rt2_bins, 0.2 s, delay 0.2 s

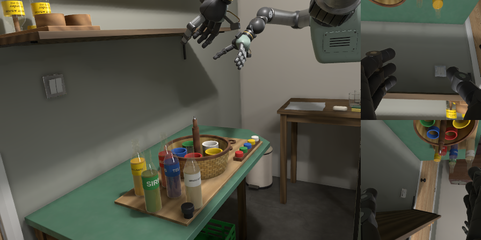R 496 -113 462, 48 62 -62, -86 47 -21, 126, tips 0 -75 145, 23 74 147, 0 74 147, -23 74 147. L 466 349 568, 69 -10 -72, 16 99 3, 74, tips 0 48 145, 23 -44 147, 0 -44 147, -23 -44 147. Camera 106 1218 564, 43 -86 -26, -90 -42 -9

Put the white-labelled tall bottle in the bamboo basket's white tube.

0 128 128 128 162 185 81 0 128 128 128 128 128 128 128 128 128 128 128 128 128 128 128 74 144 183 105 128 128 128 128 128 128 128 128 128 128 128 128
